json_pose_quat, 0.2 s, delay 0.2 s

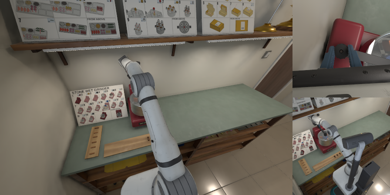R 786 -14 277, 15 -43 -89, -95 -32 0, 29. Base. Camera 7 127 731, 75 -21 -63, -27 -96 0
{"arm": {"position": [0.786, -0.014, 0.277], "rotation": [0.136, 0.791, -0.565, 0.189], "gripper": 0.029}, "base": [0.000, 0.000, 0.000]}

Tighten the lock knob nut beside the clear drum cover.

{"arm": {"position": [0.783, -0.015, 0.279], "rotation": [0.130, 0.805, -0.544, 0.196], "gripper": 0.041}}
